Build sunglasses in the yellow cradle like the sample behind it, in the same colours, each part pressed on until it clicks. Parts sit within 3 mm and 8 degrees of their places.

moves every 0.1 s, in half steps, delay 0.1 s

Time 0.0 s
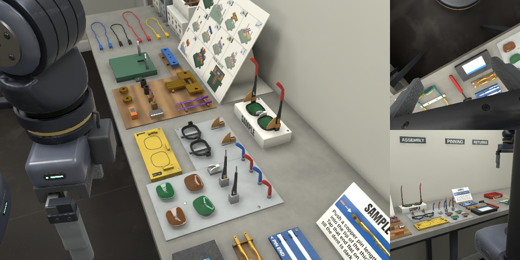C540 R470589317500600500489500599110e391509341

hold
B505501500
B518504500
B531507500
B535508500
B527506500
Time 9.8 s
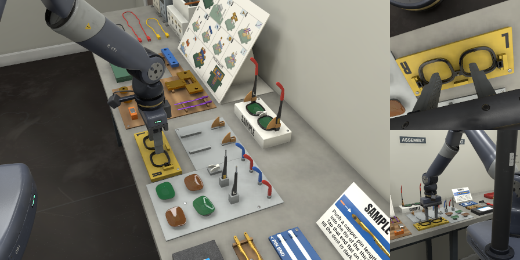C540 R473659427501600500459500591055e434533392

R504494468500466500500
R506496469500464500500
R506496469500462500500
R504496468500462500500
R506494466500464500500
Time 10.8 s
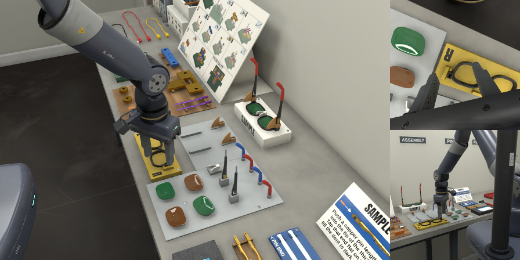C540 R476657411501600500410501544055e435529383

R507496468500462500500
R507496468500462500500
R504496468500462500500
R504496468500464500500
R504496468500464500500
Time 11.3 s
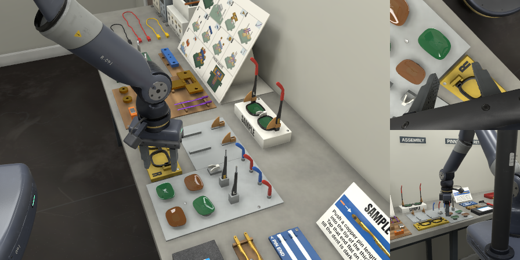C540 R478656403500600500401500510055e436527379

R507496465500464500500
R507496465500464500500
R504500468500464500500
R504504472498464499500
R503510480498472499500
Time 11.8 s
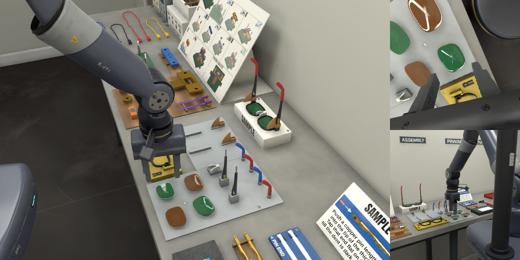C540 R480656394500600500403500476055e437527374

R503512487500482500500
R502508491
R501502496500498500500
R498500499
hold
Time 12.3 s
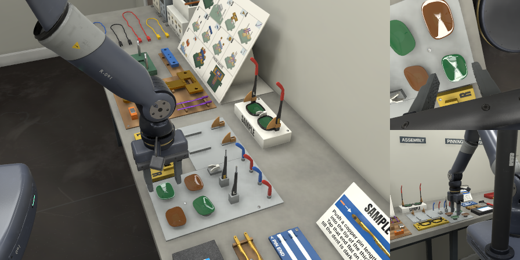C540 R481658392500600500406500465055e439528374

hold
hold
R498510499
R498520499
R498524499
R500520500
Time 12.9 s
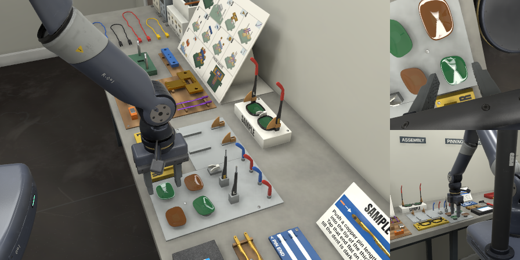C540 R481662392500600500406500465055e441530375

R498512499
hold
hold
R501498498501500498482
hold
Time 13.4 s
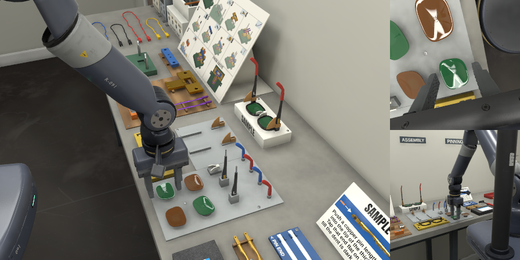C540 R481663392501600500406501465047e442531375

R498500499
hold
hold
hold
R497482500
R496468505
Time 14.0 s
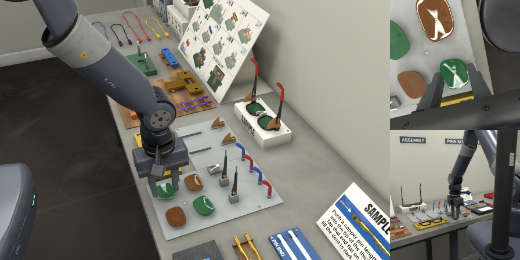C540 R481662392501600500406501465039e441530375

R494472518
R490484535
R485490559
R479494580
R474498589
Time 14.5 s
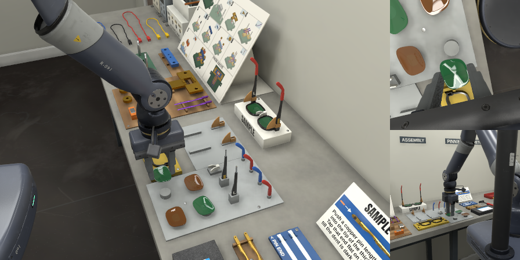C540 R478658404501600500406501465039e436528381

R475500594
R475498594
R475498594
R475500584
R480504568
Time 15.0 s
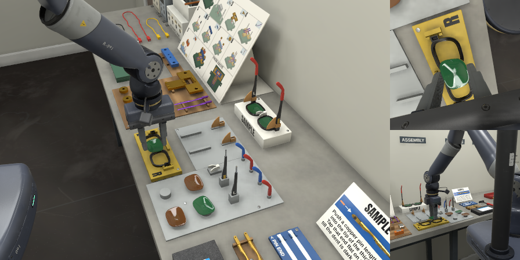C540 R471658430501600500406501465039e432532394

R487510546
R493516525
R497512508
hold
hold
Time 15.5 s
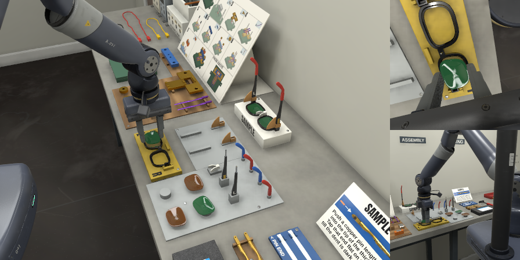C540 R469661437501600500406501465039e432535399

R500502497
R500508500
R498510499
R498508499
R500504497
R500500497500500500504
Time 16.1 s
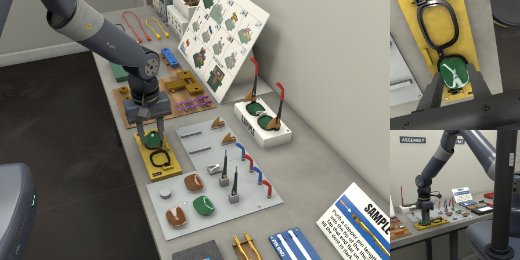C540 R469663437501600500406501465039e433537399

hold
hold
R498494499
R497490500500500500471
hold
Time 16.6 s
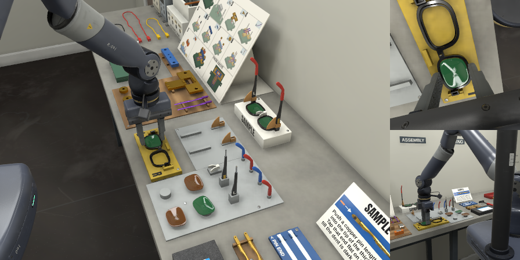C540 R469662437501600500406501465043e432536399

hold
hold
hold
hold
hold
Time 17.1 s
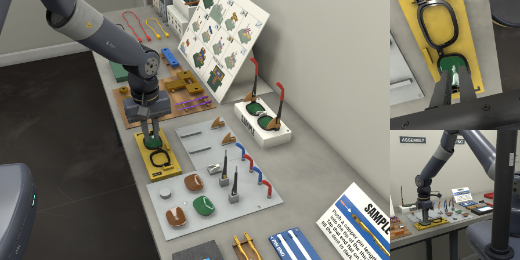C540 R469662437501600500406501465014e432536399

R501504498
R501510498
R498512499
R498514499
R498518499
R498524499
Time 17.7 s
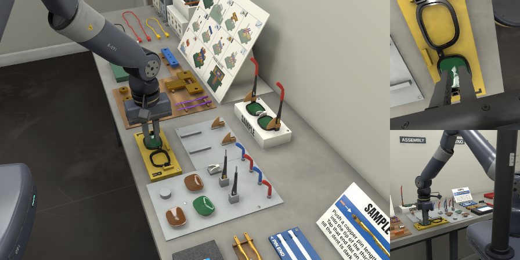C540 R469663437501600500406501465014e433537400

hold
hold
R500510497
R498496496
R499478494
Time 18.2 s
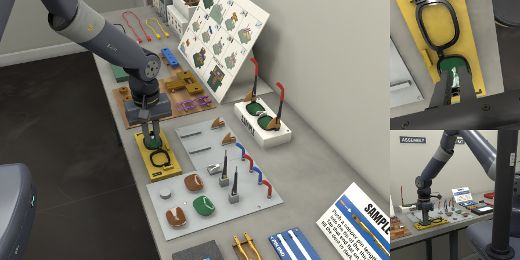C540 R469664437501600500406501465014e433537400

R505464491501500498540
R514468475501498498500
R523482457500496500500
R537490435500496500500
R546494417500494500500
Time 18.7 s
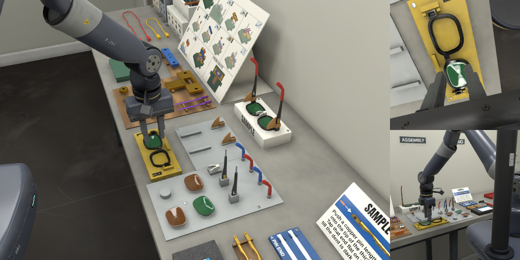C540 R473658430501600500407501463040e434533393

R552494406500492500500
R555494406500492500500
R554494403500492500500
R553494405500492500500
R553494405498492499500
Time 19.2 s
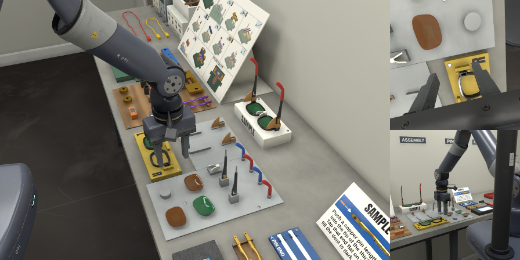C540 R488656406500600501410501457054e441531379

R553494405498492499500
R548496411498494499500
R544500423500496500500
R531508443500496500500
R517514468
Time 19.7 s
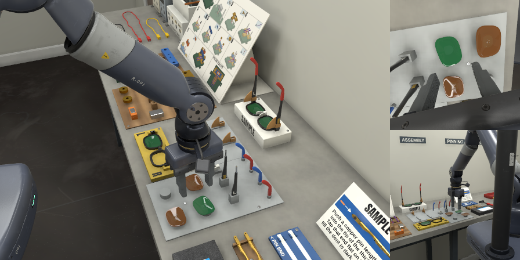C540 R502656382500600501413501451054e448533367

R504512488498498499500
R500504497
hold
hold
hold
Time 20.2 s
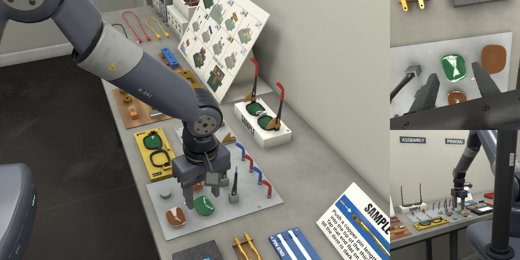C540 R503658380501600500413501450054e449534367

R500510500
R500520500500502500500
R500524500
R498520499
R498512499
R498504499
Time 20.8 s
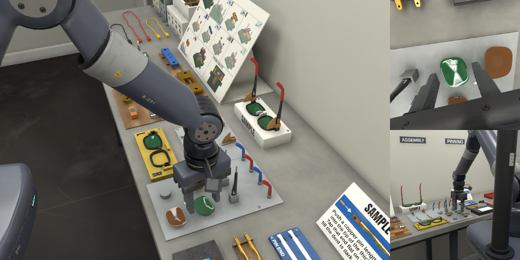C540 R503663380501600500413500451054e452538368

hold
R498500499500500500482
hold
hold
R498498499
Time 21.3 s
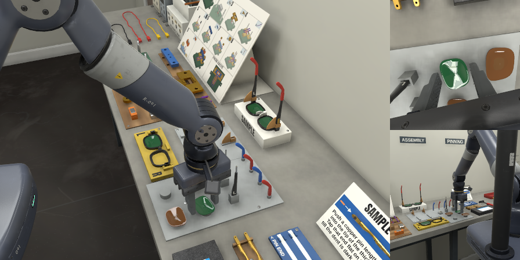C540 R503664380501600500413500451040e452538368

hold
hold
R497482500
R494468505
R485470519500502500500
R474484533500504500500
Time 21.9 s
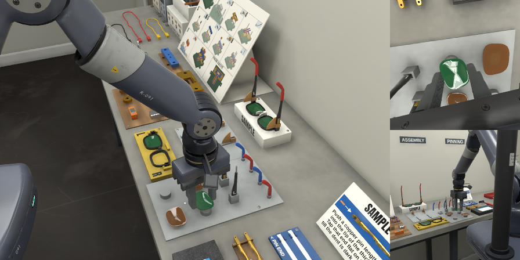C540 R501659382501600500412500452039e449535368

R461492554500506500500
R451496571500508500500
R445498579500508500500
R442498582500510500500
R441496583500510500500
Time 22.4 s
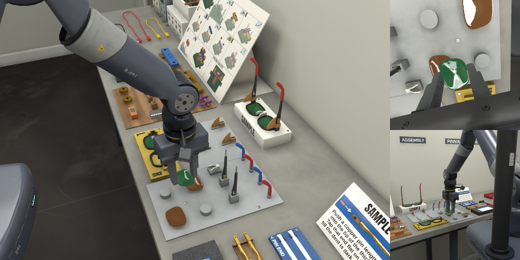C540 R489658401501600499409500458039e442532379

R442498582500508500500
R447500573502508501500
R456504560502506501500
R471510541502504501500
R483516522
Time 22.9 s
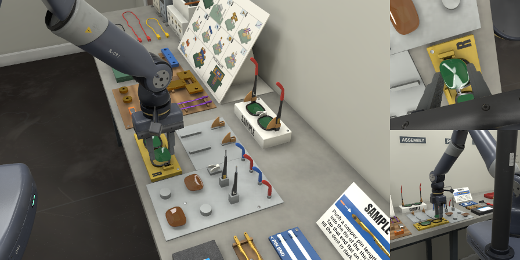C540 R476659419500600499407500464039e436532389

R492512507500502500500
hold
hold
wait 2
R500502497
R500506497
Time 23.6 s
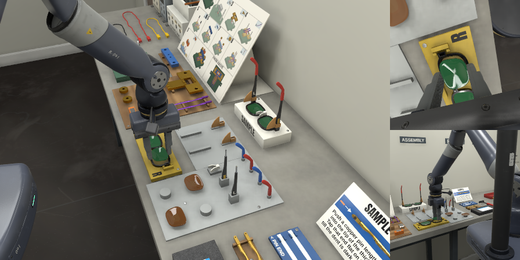C540 R475661420500600499406500465039e436533390

R498508499
R498506499
R498504499501500498500
R500502497501500498505
hold
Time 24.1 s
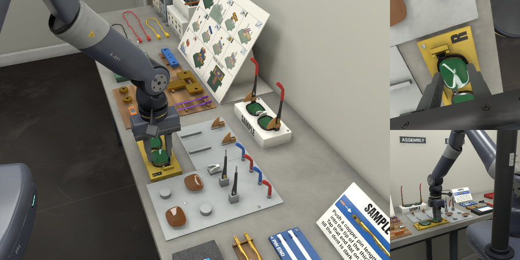C540 R475663420501600499406501465039e437534391

hold
hold
hold
R498494499
R500490500500500500470
hold
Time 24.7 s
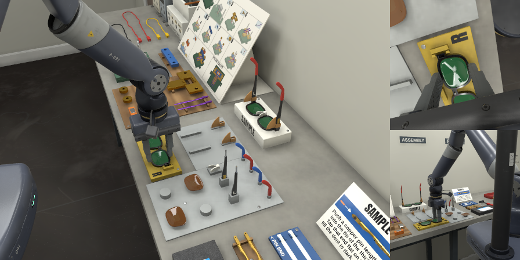C540 R475662420501600499406501465040e437534391

hold
hold
hold
hold
hold
R498504499
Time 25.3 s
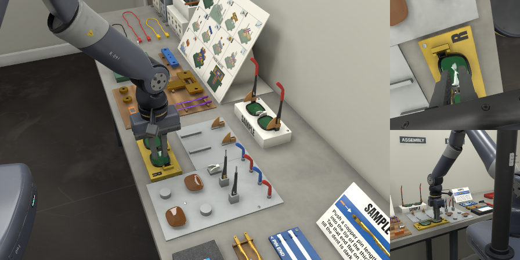C540 R475662420501600499406501465014e437534391

R498510499
R498512499
R500514497
R500518497
R500524497
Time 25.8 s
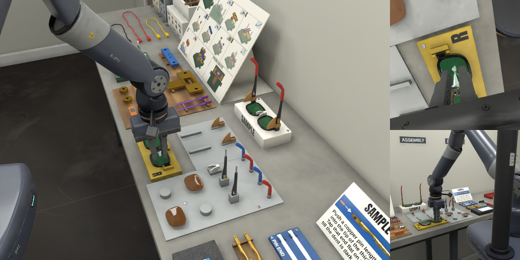C540 R475663421501600500406501465014e437535391

hold
hold
hold
R498510496
R498496496
R501478496
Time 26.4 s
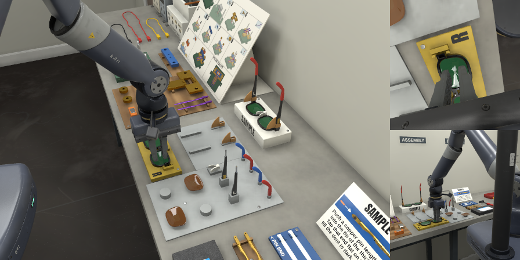C540 R475664420501600499406500465014e437535391

R504464495501502498510
R510468490501514498500
R515480484500528500500
R517490481500534500500
R521494479500536500500
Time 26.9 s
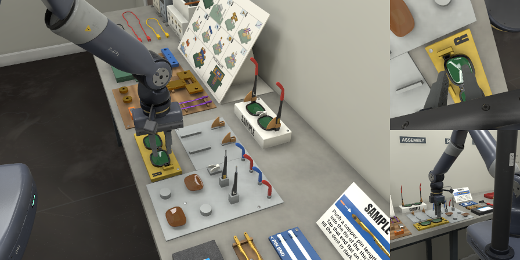C540 R479657418501600500402501481024e436531387

R523494477500538500500
R523494477500538500500
R520494477500536500500
R520496477500536500500
R521496479501536498500
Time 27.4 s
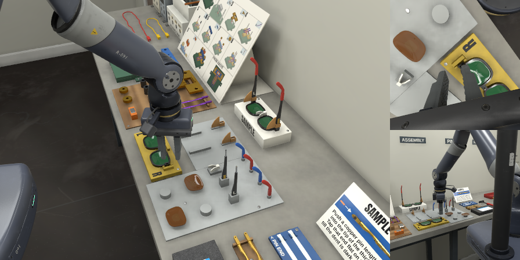C540 R485656412501600499401501516024e439532384

R523494477501536498500
R523494477500536500500
R523494477500538500500
R520496477500538500500
R520494477500536500500
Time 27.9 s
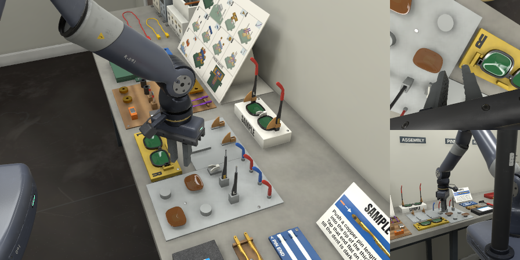C540 R491655406501600499413501549024e441532380

R521494479500536500500
R523494477500536500500
R521494479500536500500
R521494479501536498500
R521494479501536498500
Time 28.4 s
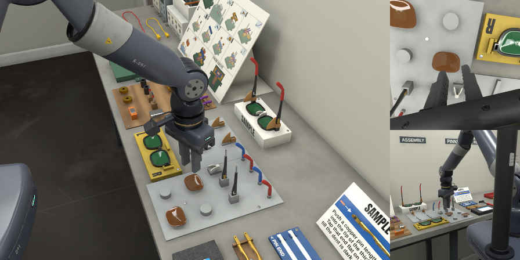C540 R497654401501600500434501576024e444533377

R521496479500536500500
R522496481500536500500
R523498487500534500500
R527498491500528500500
R532500494500518500500
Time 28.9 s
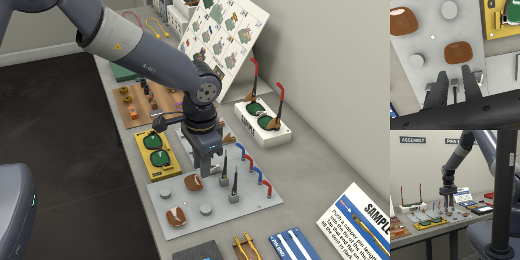C540 R504653397500600500461500592024e447535375

R537502501501510498500
R535504504
R522502504
R506500502500498500500
hold
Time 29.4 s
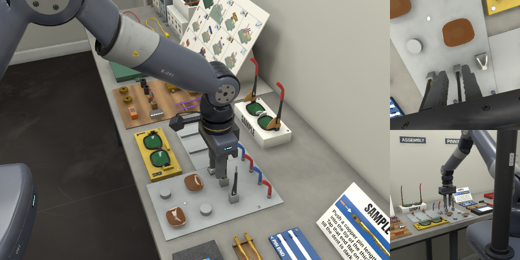C540 R511654398500600500465500594024e451539375

hold
R509502502
R519508505
R521510506
R518506506
R509502505500498500500
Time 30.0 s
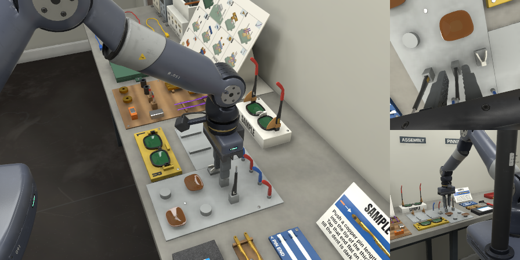C540 R515656399500600500465500594024e454543376

hold
hold
R498498496501500498476
hold
R498498499
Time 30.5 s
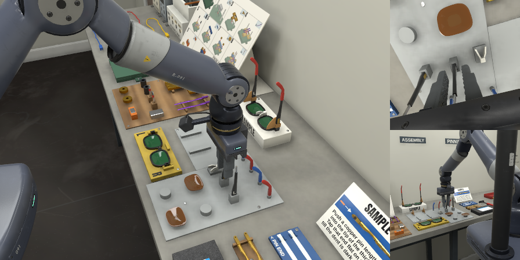C540 R516656399501600500464500593018e454543376

hold
hold
hold
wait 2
R498478499
R497456498
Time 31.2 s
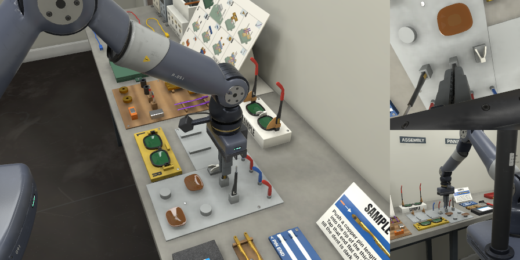C540 R516655399501600500464500593004e454543376

R493446500
R488452503
R474468510
R458484515
R436496524
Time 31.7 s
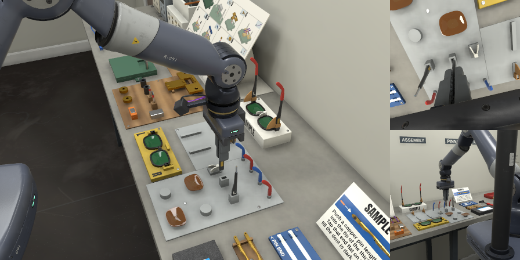C540 R512645401501600500464500593004e447535376

R418502531
R409504536500502500500
R410504534
R417506532
R429508526
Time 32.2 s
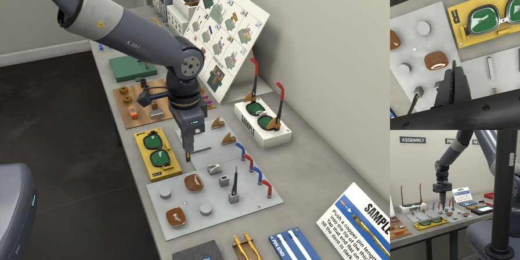C540 R490646410501600500465501594004e435528380

R451514518
R475518509
R490514503
hold
hold
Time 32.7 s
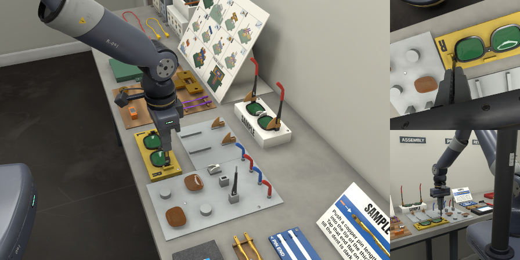C540 R481650414501600500465500594004e434527383

hold
R500500497
R498504496
R497510498
R498512499
R498514499
R500514497
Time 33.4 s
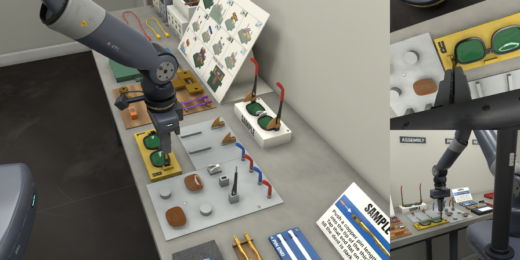C540 R481652414501600500465500594004e435529383

R498512499
R498516499
hold
hold
R500510497
R500504497
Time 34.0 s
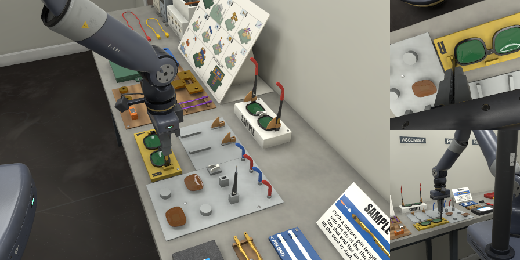C540 R481653414501600500465500594004e435529384

R500500497
R498498499500500500510
hold
hold
R500496497
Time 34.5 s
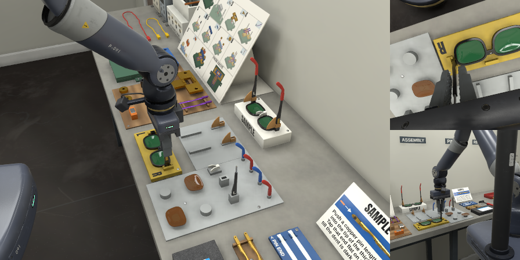C540 R481653414501600500465500594014e435529383

R501496498500500500512
R519496505
R537496511
R543496503
R543496487
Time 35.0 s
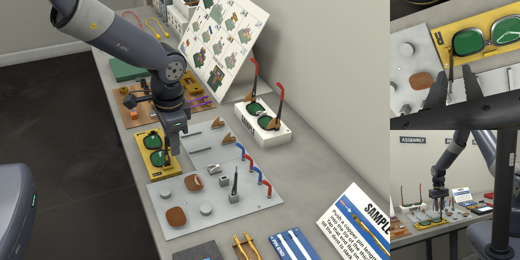C540 R488652415500600500465500594026e438531384

R542498459
R540500435
R545502416
R547502410
R547502410
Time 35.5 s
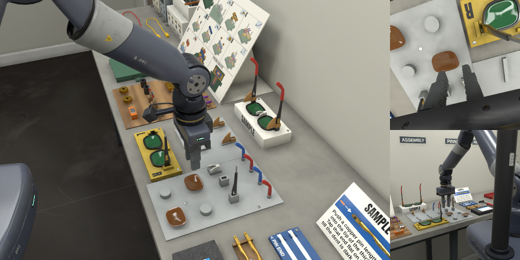C540 R500652398500600500465500594026e445533375

R546502417
R548504438
R549506462
R545506487
R534506501
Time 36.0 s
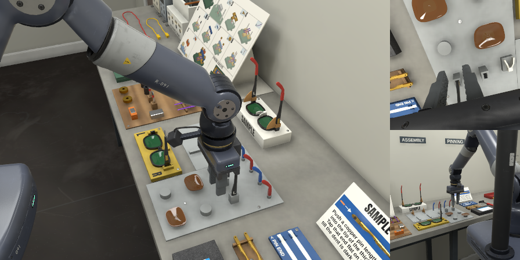C540 R514654384500600500465500594026e452538368

R520502503
hold
hold
hold
hold
R509502505
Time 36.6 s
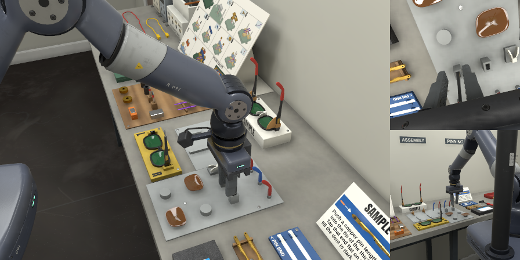C540 R516654385500600500465500594026e453540368

R520508507
R520510507
R516506505
R509502502
hold
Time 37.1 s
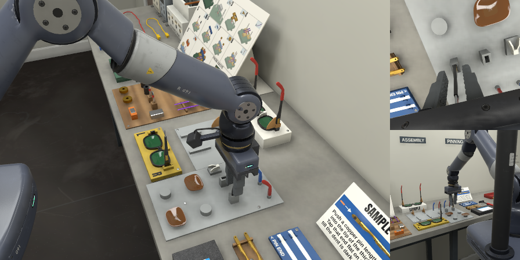C540 R520656386500600500465500594026e457544370

R498498499
R498498499500500500474
hold
hold
hold
hold
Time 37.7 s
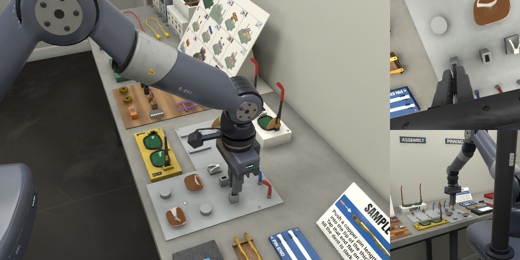C540 R521656386500600500465500594005e457544370

hold
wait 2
R498476499
R497452500
R493444502
R487452510
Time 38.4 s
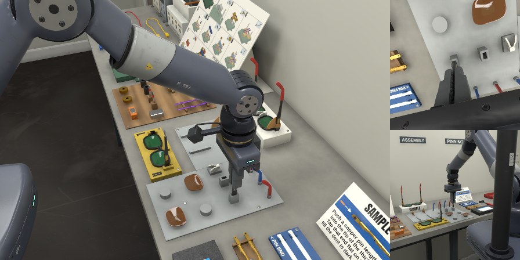C540 R520650387500600500465500594004e453540369

R475470526
R460486545
R444498563
R433500574
R430502578
